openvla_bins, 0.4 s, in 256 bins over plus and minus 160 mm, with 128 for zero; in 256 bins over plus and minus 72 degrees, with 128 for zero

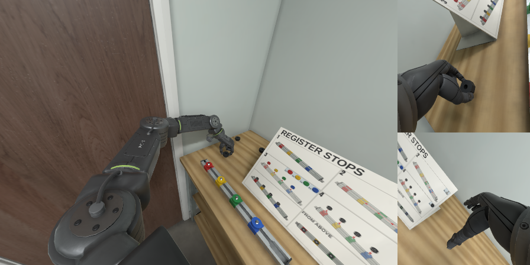R 480 212 110, 0 82 57, 71 -40 58, 81, tips 13 -10 103, 18 89 104, 3 90 105, -11 90 102, -24 88 86. L 151 115 726, 0 82 57, -97 -13 20, 16, tips 13 -18 105, 12 -57 106, 5 -36 58, -8 -34 52, -17 -33 47. Base. Camera 549, 0 -82 -57

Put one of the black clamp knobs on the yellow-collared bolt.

128 128 128 128 128 128 255 128 128 128 128 128 128 128 128 128 128 128 128 128 128 128 116 131 69 128 149 143 5 128 128 128 128 128 128 128 128 126 128 128 127 127 128 126 128 128 128
